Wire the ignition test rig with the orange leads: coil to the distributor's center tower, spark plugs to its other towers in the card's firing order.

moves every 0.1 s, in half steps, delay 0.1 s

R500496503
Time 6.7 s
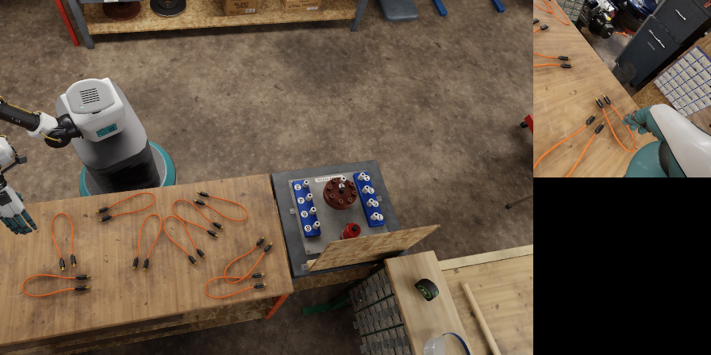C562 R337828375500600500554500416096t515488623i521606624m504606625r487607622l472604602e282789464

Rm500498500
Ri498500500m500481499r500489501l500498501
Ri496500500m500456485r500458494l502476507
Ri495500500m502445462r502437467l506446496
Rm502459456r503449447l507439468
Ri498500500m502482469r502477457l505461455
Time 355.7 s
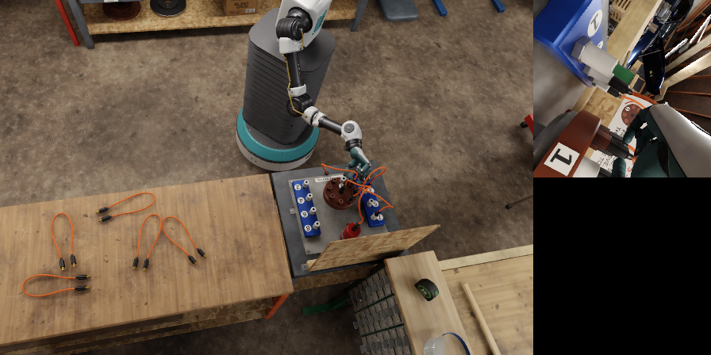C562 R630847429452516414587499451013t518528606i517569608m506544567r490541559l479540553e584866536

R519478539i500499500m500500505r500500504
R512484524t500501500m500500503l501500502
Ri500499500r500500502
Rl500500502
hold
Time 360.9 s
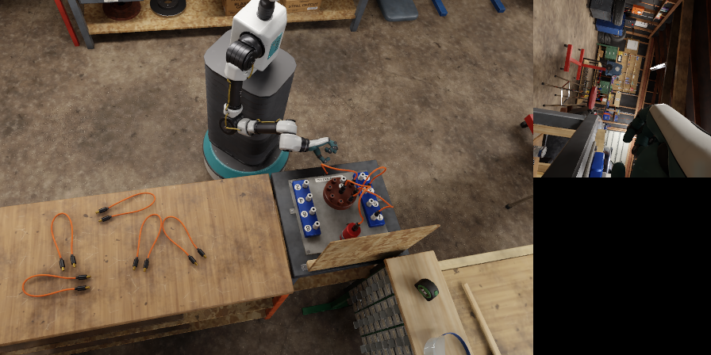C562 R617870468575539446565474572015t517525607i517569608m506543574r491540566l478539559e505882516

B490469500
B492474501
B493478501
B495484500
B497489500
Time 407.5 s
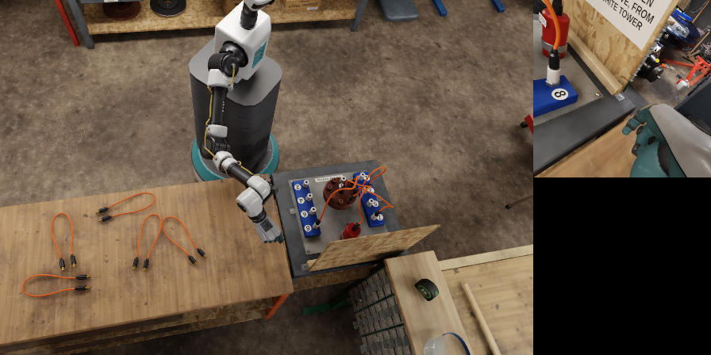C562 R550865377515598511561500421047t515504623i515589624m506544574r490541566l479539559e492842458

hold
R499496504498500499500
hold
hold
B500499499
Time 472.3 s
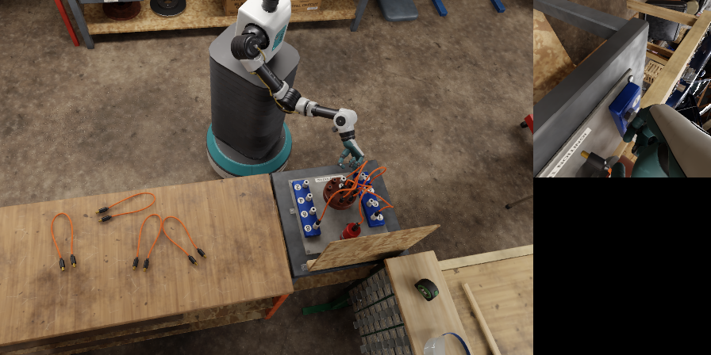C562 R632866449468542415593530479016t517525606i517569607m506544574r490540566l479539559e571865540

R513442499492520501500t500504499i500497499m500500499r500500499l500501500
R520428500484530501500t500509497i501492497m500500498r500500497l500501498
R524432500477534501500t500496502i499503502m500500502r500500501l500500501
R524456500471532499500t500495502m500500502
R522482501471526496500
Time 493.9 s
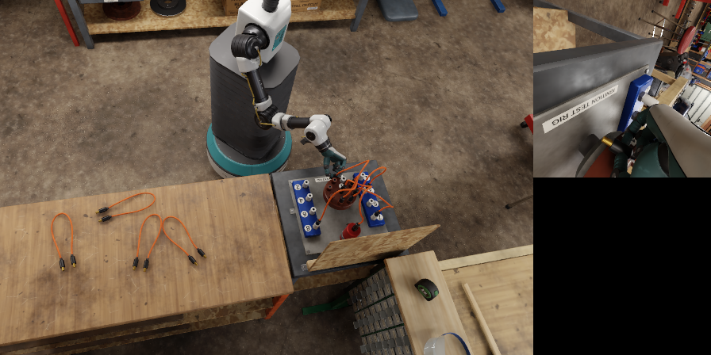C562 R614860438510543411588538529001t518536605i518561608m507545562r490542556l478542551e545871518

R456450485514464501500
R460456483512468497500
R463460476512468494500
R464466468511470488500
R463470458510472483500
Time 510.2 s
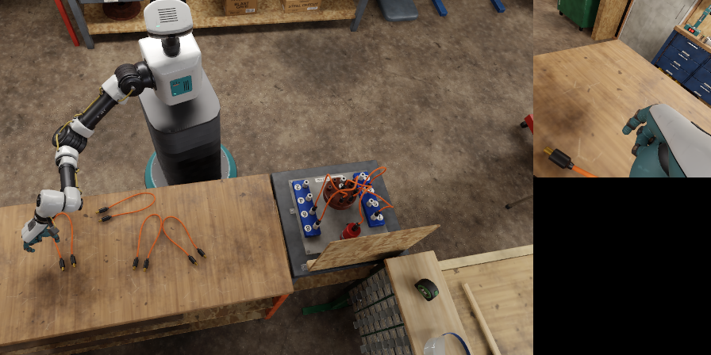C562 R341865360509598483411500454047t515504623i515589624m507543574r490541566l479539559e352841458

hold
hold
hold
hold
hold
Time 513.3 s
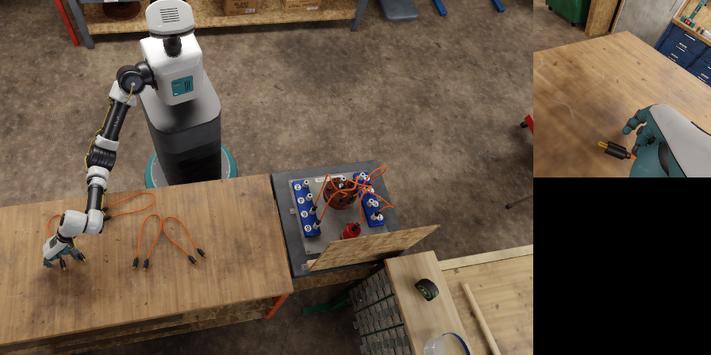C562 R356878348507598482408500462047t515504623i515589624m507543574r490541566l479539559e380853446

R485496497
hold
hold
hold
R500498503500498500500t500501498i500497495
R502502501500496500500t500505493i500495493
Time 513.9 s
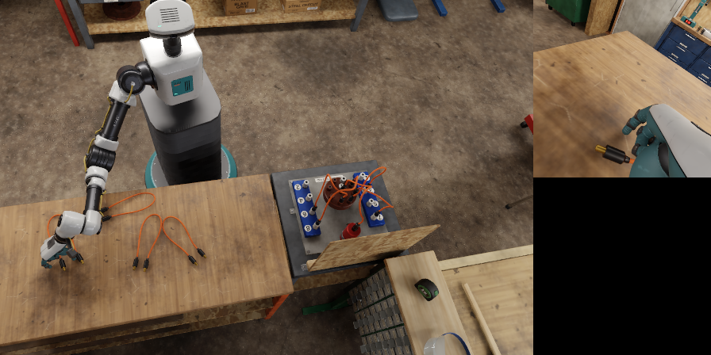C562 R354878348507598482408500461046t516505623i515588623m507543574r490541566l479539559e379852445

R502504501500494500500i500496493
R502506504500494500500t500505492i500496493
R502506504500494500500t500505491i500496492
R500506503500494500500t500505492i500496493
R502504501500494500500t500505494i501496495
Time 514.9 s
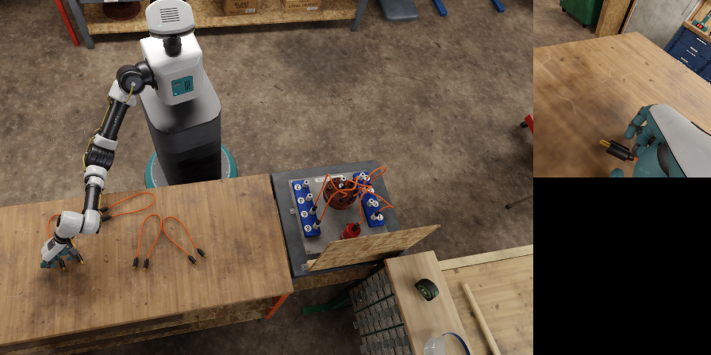C562 R354881347509598483411501454024t517519606i517573608m507543574r490541566l479539559e378852446

Ri500495500
Ri501495500
R502504504499498502500t500501500i501495500
Rt501503500i501495500
R500496503499498502500t500504500i500495500
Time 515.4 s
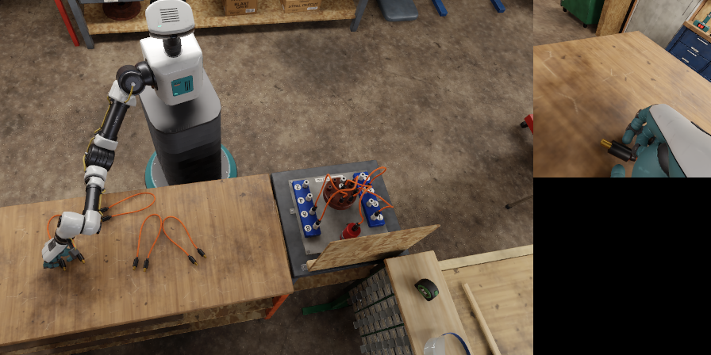C562 R354883347509598484411501454016t517523606i518565608m507543574r490541566l479539559e378853447

Rt500504500i500495500
Rt500504500i500495500
Rt501504500i501495500
Rt501504500i501495500
Rt500502500i500499500
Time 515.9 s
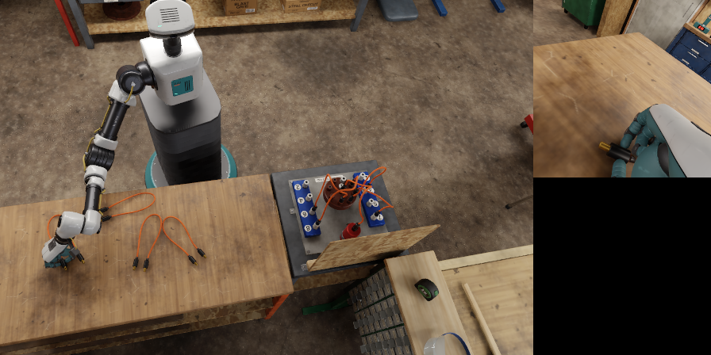C562 R354882347509598483412500453006t517529607i518558608m507543574r490541566l479539559e378853447

Rt501512494i502489493m500500499r500500499l500501499
Rt503523486i505479483m500500497r500500497l500500498
R500488503t504530478i507473475l501500497
R500476503t504529480m500500497r500500497l501500497
R498464503504498505500t504530479i508470474m500500497r500500497
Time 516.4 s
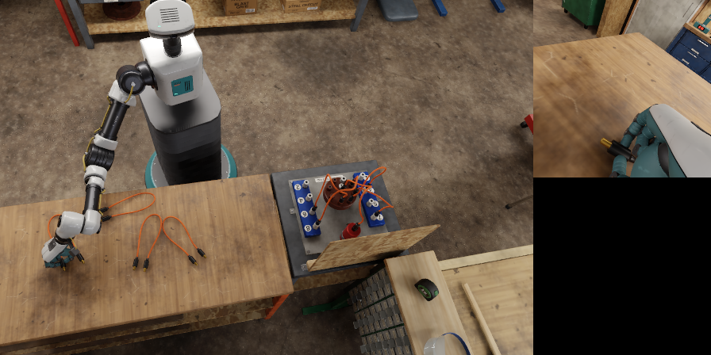C562 R354881347509598483412500453002t519533605i518558608m507543571r490541563l479539557e378853447

R495458504509498514500t503529479m500500497r500500497l500500498
R490452503519496529500m500500497r500500497l500500498
R486450502527494542500
R484450501532492548500i508469473m500500497r500501497l500501498
R483452503533492549500
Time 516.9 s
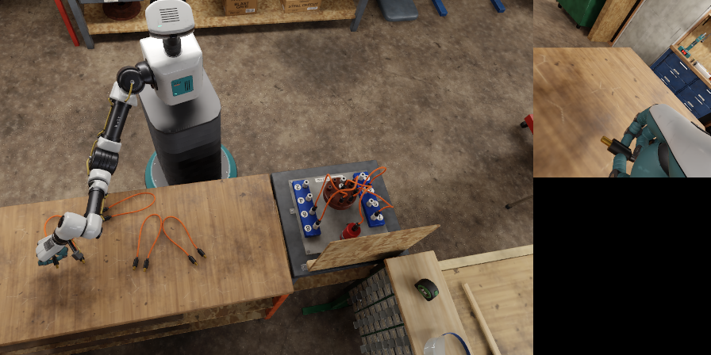C562 R351871348487599498415488449001t519535606i518559608m507543567r490541559l479539554e384849441

R482450504533492549500
R482448504533490549500m500501498r499501498l500501499
R480446503533484546500
R479444502531480545500
R478440503531476542500
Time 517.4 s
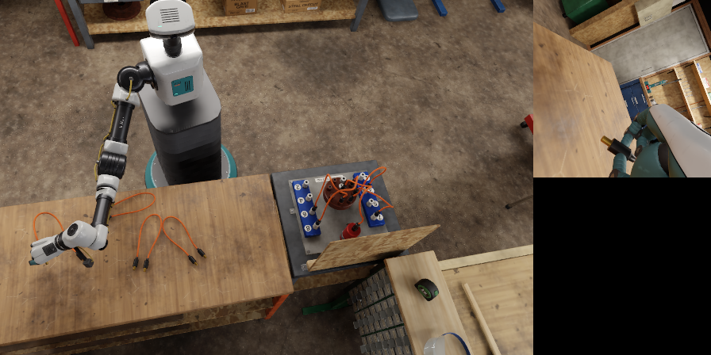C562 R344858348446581522430472434002t519535606i518559608m507544563r490542556l478541552e395841433

R479440505531474542500t502527479i508468472m500501499r500501499l500501499
R476438505531474542500
R476438505532474541500
R478430503534472538500
R479420505537472534500
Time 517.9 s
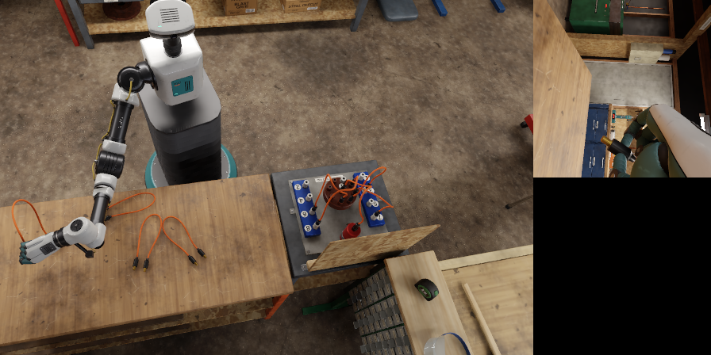C562 R336840349414545524462475411002t519535606i518559608m507545562r490543556l478542551e391843435

R480412503541470532500
R482408507540472529500
R493412522534480525500
R505418541524490518500
R522426565513502509500
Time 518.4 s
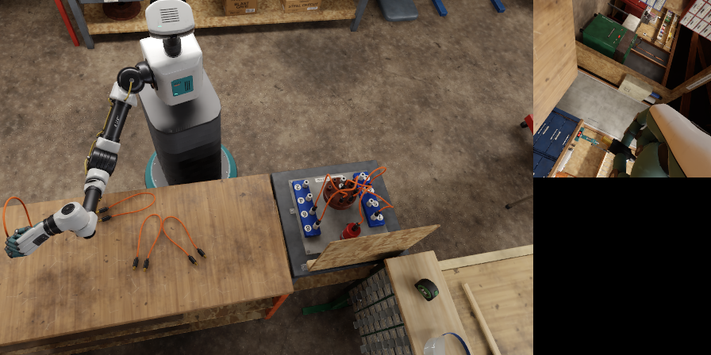C562 R333819351403518515484496401002t519535606i518559608m507545562r490543555l478542551e385843437

R535432585505510504500
R542438592503516500500
R540436594501518498500
R540438594500518500500
R542438595500518500500
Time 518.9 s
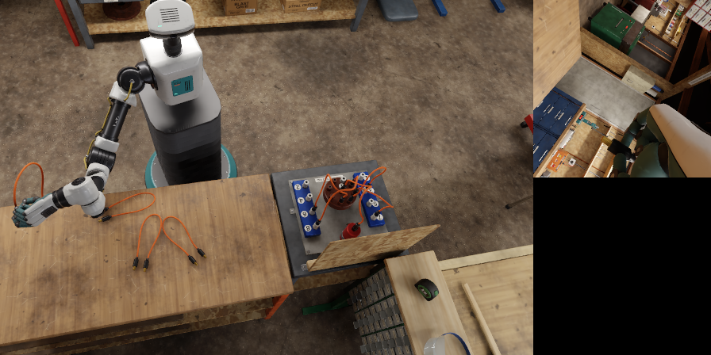C562 R341803372404515525475500403002t519535606i518559608m507545562r490543555l478542551e382845439

R542436595500518500500
R543436593498518499500
R543436593498518499500t501527480i508468471
R542438592501518498500
R542436595500518500500
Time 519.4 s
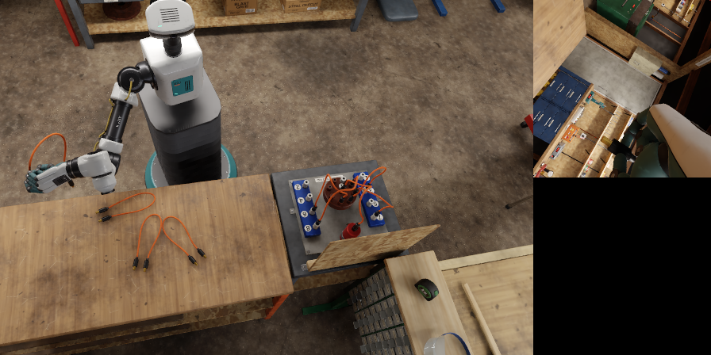C562 R353786398409515539460500408002t518535606i518560608m507545562r490543555l478542551e390842435

R542438592500518500500
R535446580500516500500
R528456563500514500500
R517472537
hold
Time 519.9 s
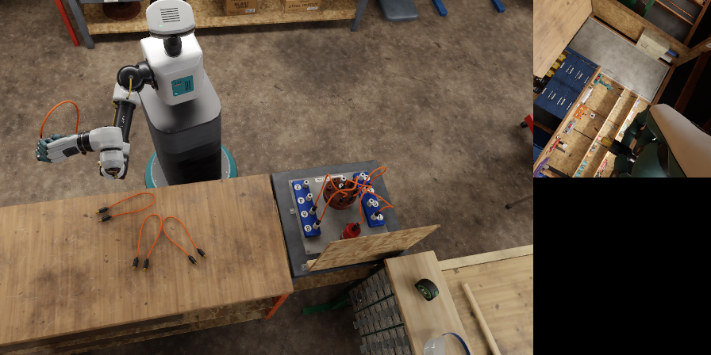C562 R361774416414515549450500413002t518535606i518560608m507545562r490543555l478542551e400836430

R501496506
hold
hold
hold
hold
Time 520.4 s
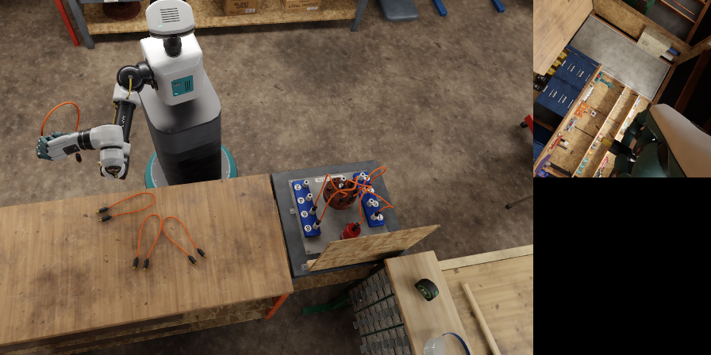C562 R361774416414515549450500413002t518535606i518560608m507545562r490543555l478542551e400836430

hold
hold
hold
hold
hold
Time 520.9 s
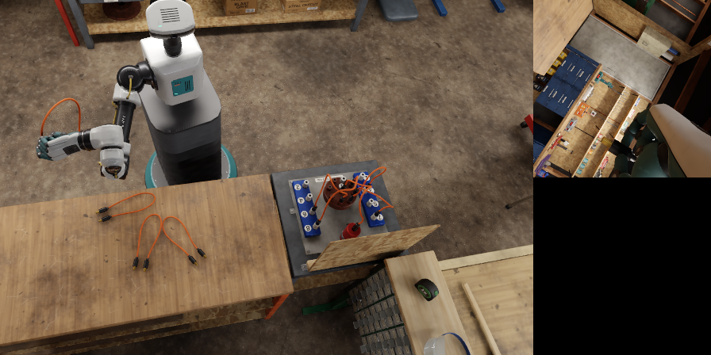C562 R361774416414515549450500413002t518535606i518560608m507545562r490543555l478542551e400836430

B500501500
B502505502
Rt502526481i508468470 B504510505
B506516507
B508522509
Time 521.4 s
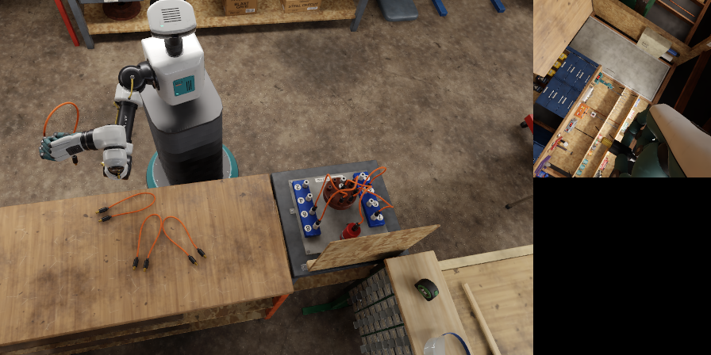C562 R364775416414515549451500413002t517535606i518560608m507545562r490543555l478542551e403836430

B511527511
B512531513
B514536515
B515541518
B517546520
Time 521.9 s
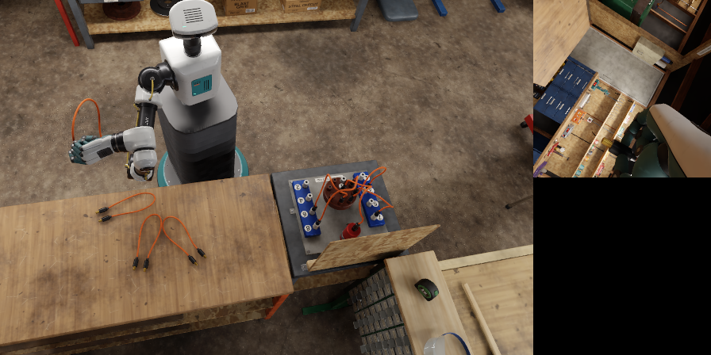C562 R391775413411515544456500410002t517535605i518560608m507545562r490543555l478542551e430836429

B519550521
B520553522
B521557524
B522560526
B523563527
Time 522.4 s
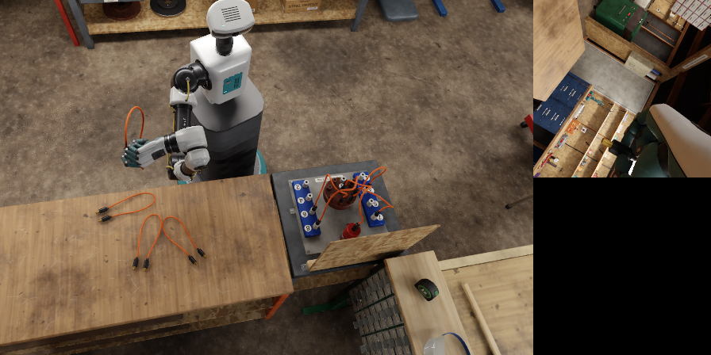C562 R428775412408515537462500407002t516535605i518560608m507545562r490543555l478542551e461836431

B524565528
B524567528
B525570529
Rt504526482i508468469 B525570529
B526570530
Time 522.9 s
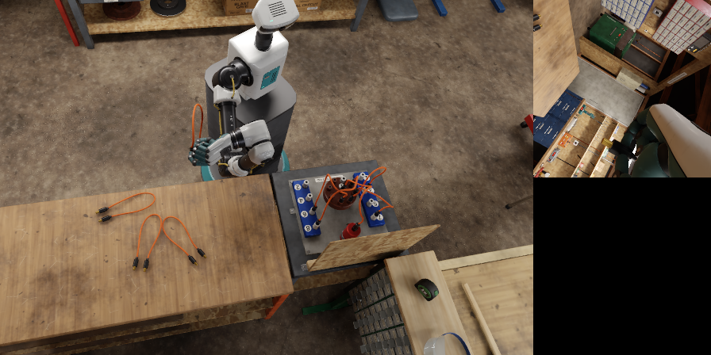C562 R479774416405515527472500404002t516535605i518560608m507545562r490543555l478542551e509836437

B526571530
B526570530
B525570530
B524568529
B524566528
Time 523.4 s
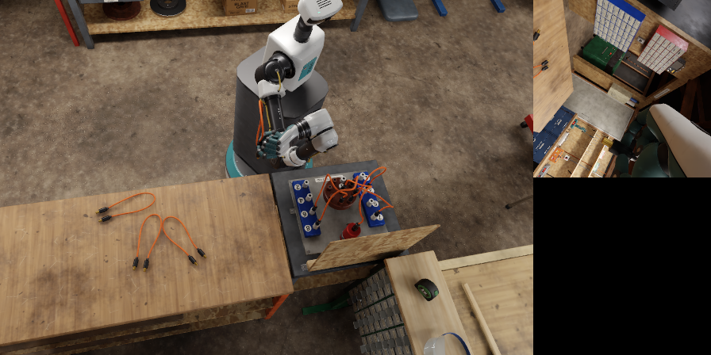C562 R532774425403515516483500401002t517536605i518560608m507545562r490543555l478542551e559836449

B524564527
B523563526
R503496502 B522560525
B521557524
B519552523
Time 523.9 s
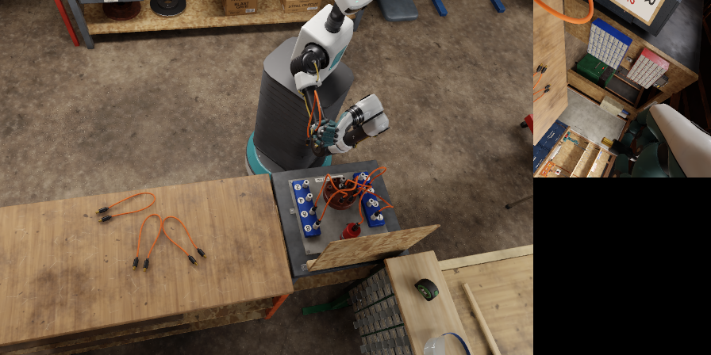C562 R578774438401515507493500400002t517536605i518560608m507545562r490543555l478542551e603836465

B518548521
B517545519
B515541517
B513536515
Rt503526483 B512530513
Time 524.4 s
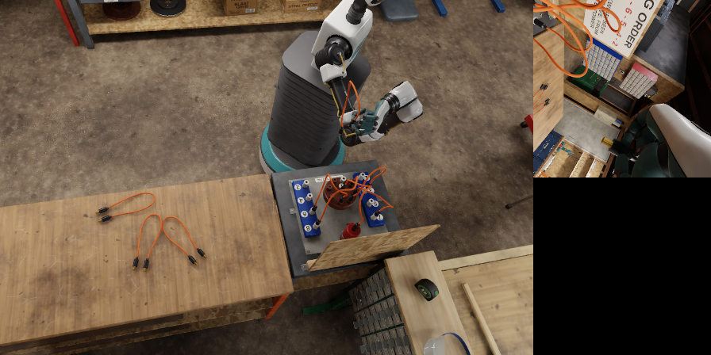C562 R613774451401515499501500400002t517536605i518560608m507545562r490543555l478542551e639836483

B510525511
B508520509
B506515506
B504510504
hold
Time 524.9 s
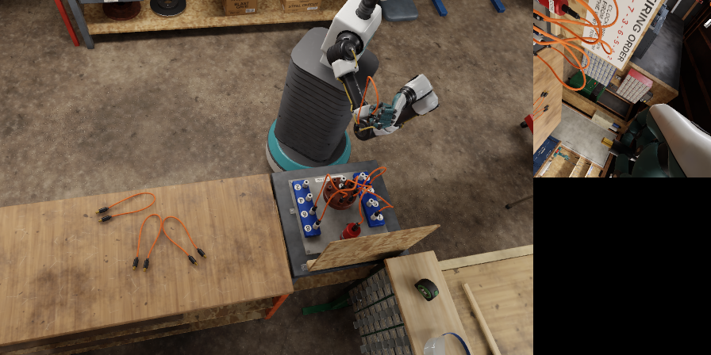C562 R625774457401515496504500400002t517536605i518560608m507545562r490543555l478542551e650836488

hold
hold
hold
hold
hold
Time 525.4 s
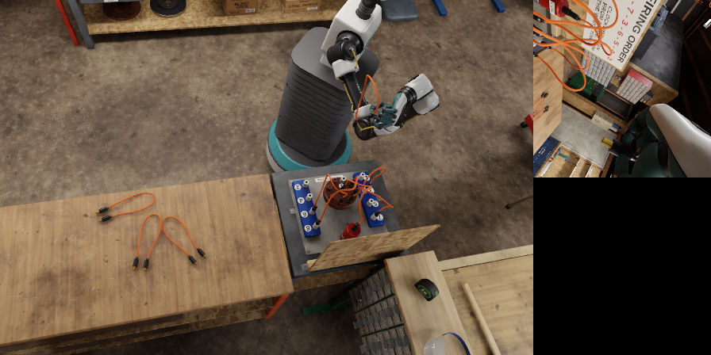C562 R626774457401515496504500400002t517536605i518560608m507545562r490543555l478542551e651836489

hold
hold
hold
hold
Rt504525484i508468469
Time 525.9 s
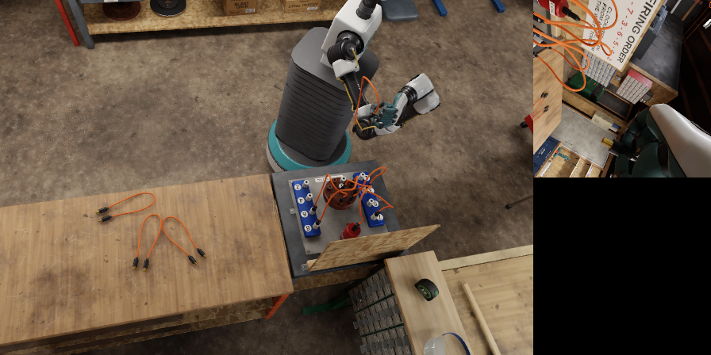C562 R626774457401515496504500400002t516536605i518560608m507545562r490543555l478542551e652836489

hold
hold
hold
hold
hold
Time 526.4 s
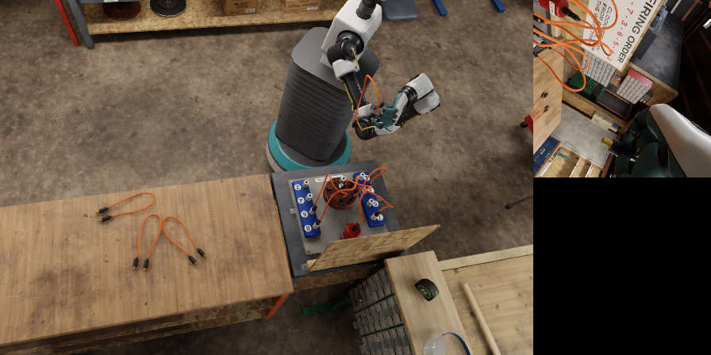C562 R626774457401515496504500400002t517535605i518560608m507545562r490543555l478542551e652836489

hold
hold
hold
hold
hold
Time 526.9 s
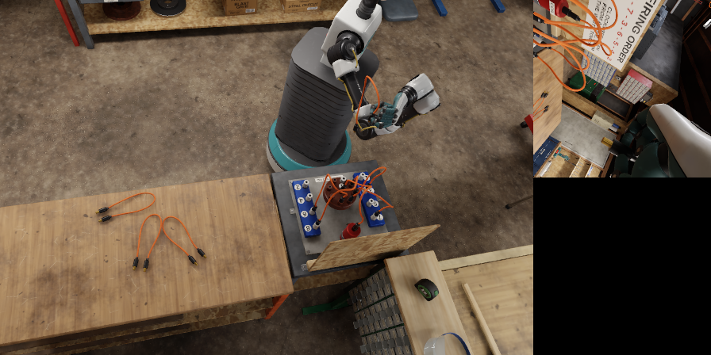C562 R626774457401515496504500400002t517535605i518560607m507545562r490543555l478542551e652836489

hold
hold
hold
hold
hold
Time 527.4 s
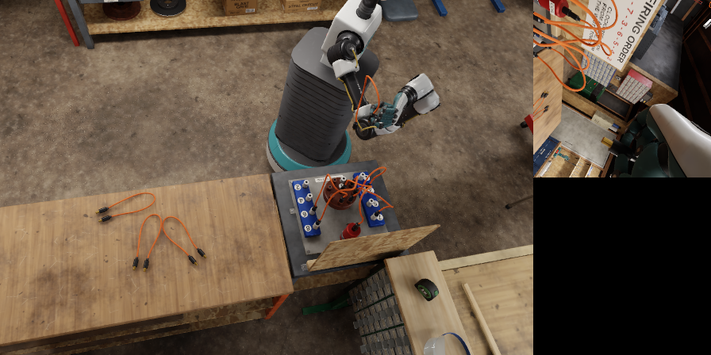C562 R626774457401515496504500400002t517535605i518560607m507545562r490543555l478542551e652836489

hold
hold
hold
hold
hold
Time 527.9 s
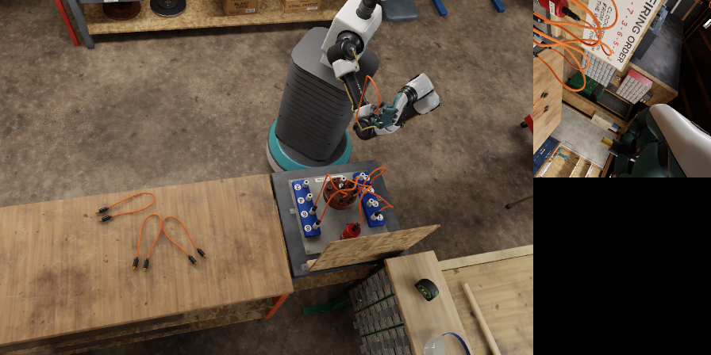C562 R626774457401515496504500400002t517535605i518560607m507545562r490543555l478542551e652836489

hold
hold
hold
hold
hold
